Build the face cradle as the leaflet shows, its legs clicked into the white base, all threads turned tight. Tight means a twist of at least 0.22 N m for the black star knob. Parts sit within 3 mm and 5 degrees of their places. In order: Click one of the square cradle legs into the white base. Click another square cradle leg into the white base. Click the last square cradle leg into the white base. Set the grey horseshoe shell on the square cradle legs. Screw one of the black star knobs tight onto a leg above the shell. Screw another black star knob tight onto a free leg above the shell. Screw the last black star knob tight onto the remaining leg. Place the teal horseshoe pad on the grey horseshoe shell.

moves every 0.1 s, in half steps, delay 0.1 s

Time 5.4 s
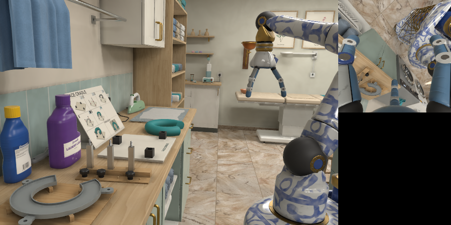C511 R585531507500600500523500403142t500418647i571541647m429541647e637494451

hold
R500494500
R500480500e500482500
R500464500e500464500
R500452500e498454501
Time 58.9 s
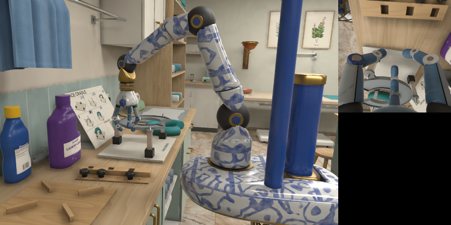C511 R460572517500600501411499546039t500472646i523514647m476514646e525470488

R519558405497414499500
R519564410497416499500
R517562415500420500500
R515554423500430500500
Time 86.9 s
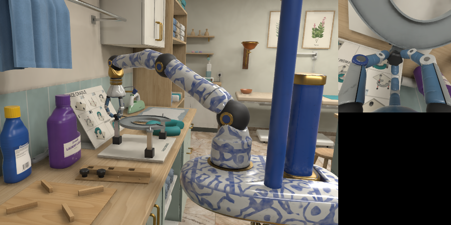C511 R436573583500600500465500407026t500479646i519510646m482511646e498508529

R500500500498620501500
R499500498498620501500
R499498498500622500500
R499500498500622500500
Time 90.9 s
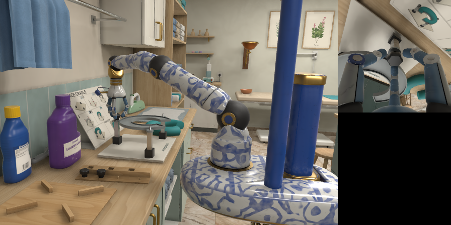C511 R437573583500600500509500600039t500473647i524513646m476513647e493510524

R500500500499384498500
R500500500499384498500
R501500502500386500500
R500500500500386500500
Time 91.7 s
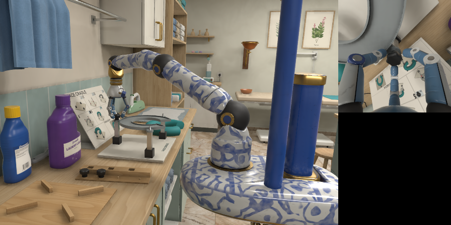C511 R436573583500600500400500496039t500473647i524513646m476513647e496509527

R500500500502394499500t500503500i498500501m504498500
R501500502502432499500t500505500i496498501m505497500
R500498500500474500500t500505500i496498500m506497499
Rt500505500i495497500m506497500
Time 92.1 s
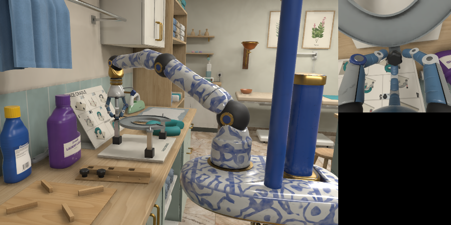C511 R436573583500600500427500431032t500476647i522513647m479511647e497508528

Rt500500499i495497500m501500500
Rt500506497i493496497m507496496
Rt500517492i480489489m521488488
Rt500527486i470483479m531483478
R500500500500508500500t500522490i476486485m526486484
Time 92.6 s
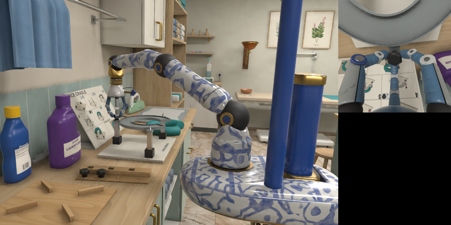C511 R436573583500600500427500431028t500477646i519511647m481510646e497508529

R500500500500544500500
R499498498500584500500t500520490i476486485
R499500498500604500500t500521489i474486483m526483483
R499500498500608500500t500524487i471484480m528482480
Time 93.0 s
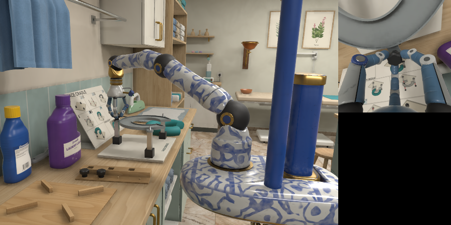C511 R436573583500600500410500457026t500479646i519510646m483511646e496509528

R499500498500610500500t500527485i468483477m531480477
R499500498500610500500t500528484i467482475m532480475
R499498498500608500500i467482476e491504487
R499500498499608503500m533480475
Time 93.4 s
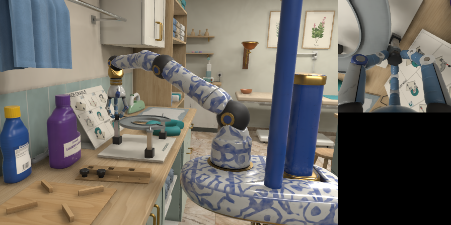C511 R437573583500600500407500536026t500479646i518510646m482510646e495510527

R499500498501608502500
R499500498500610500500
R499500498500610500500
R499500498500608500500
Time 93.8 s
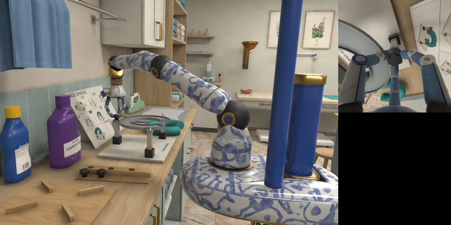C511 R437573583500600500461500592026t500479646i518511646m482511646e493510525

R499500498500608500500
R499500498501610502500
R499500498501610502500
R499500498500608500500
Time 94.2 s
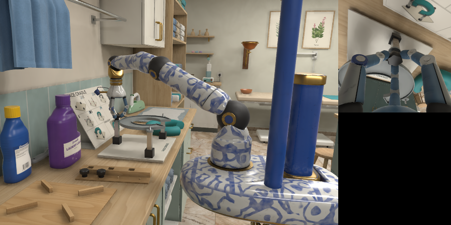C511 R437573583501600500529500596026t500479646i518511646m482511646e492511523

R497500499500608500500t500526485m531478475
R497500499500610500500
R497500499500610500500i465484475m529476475e492512493
R498500501500602500500i463487475m527474476
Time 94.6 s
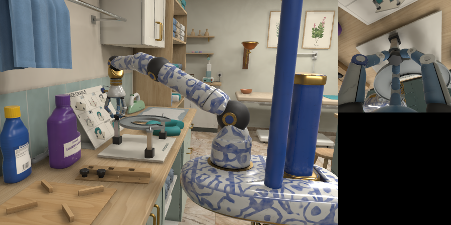C511 R437573583500600500589500546026t500480645i521508646m485513646e490512522

R500500500500566500500t500526486i461490475m525471476
hold
R501500502500506500500i459493475m522468476
hold
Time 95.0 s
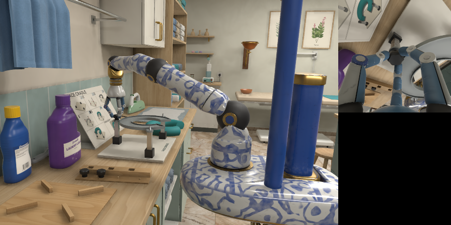C511 R436573583500600500599500489026t500480645i523504646m489516645e489513521

Rt500520490i466492481m520474482
Rt500507497i488497496m507492496
Rt500499500i501500500m500501500
Rt500499500i501501500m499500500
Rt500498500i501501500m498500500
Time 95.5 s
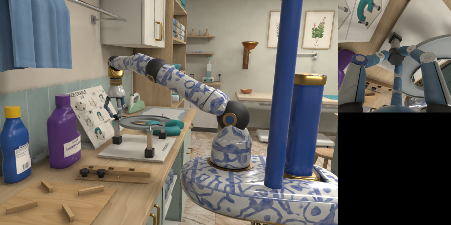C511 R436573583500600500599500489029t500479646i525504646m489518645e489513521

R501500502500502500500t500498500i501501500m498500500
R500500500t500496500i503504500m494501500
Rt500495500i501506500m491500500
Rt500497500i499507500m490497500
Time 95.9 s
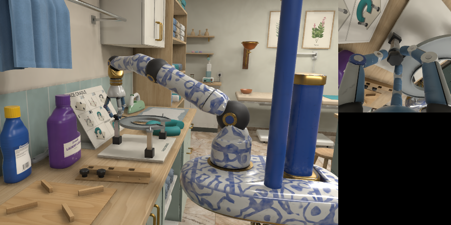C511 R436573583500600500599500488033t500476646i526505646m486519646e489513521

Rm494496501
Ri499503501m497497501
R500500500500498500500t500499501
R500496500
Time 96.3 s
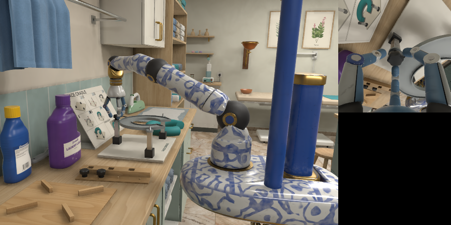C511 R436573583500600500599500488040t500472646i525512646m476516646e489513521

R502486499500498500500i499501500
R503474496500496500500
R501464481500480500500
R501462461500460500500
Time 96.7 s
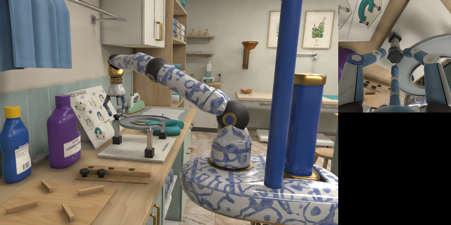C511 R436571583500600500599500489041t500471647i525514647m476515647e490512521

R501472436500434500500m499499500
R503488418500414500500
R503498409500406500500
R503500409499406498500e519448430
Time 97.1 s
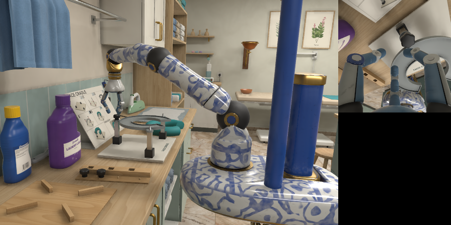C511 R437565571499600500594501534041t500471647i525514647m475514647e492501510

R503498409499404498500
R501498410499404498500
R504500411500406500500
R504502411500406500500
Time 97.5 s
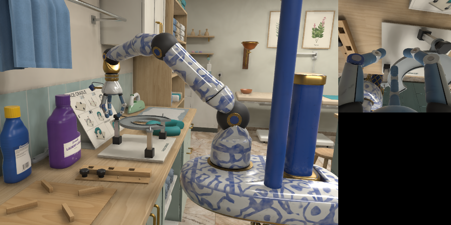C511 R437565551500600500549500587041t500471647i525514647m475514647e497490497

R502506412499404498500
R501512415499404498500
R501520419500406500500
R501528419500406500500
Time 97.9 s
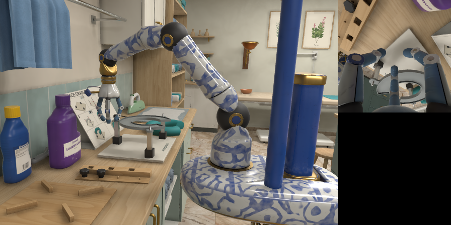C511 R438566533500600500481500598041t500471647i525514647m475514647e504482490

R502536421499406498500
R501542424499406498500
R502546426500406500500
R501548427500406500500
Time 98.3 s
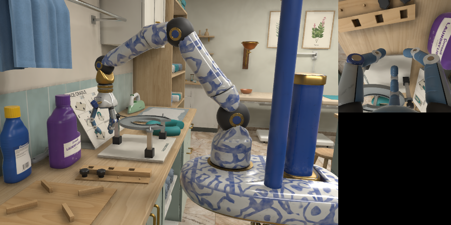C511 R439574516500600500422500563041t500471647i525514647m475514647e508479486

R501550427500406500500
R502552428500406500500
R502548433500412500500
R501542440499422498500
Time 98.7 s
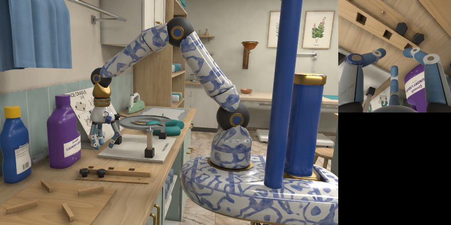C511 R439585500500600501400500498041t500471647i525514647m475514647e508480485

R501530456497444499500
R502518474498464501500
R502508487
R502502495500496500500
